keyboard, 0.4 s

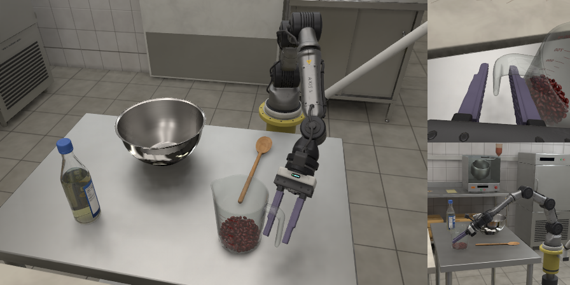R 116 622 506, -39 61 -69, -87 0 49, 31. Camera 704, -2 60 80, 100 3 0

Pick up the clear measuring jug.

> e1 x30
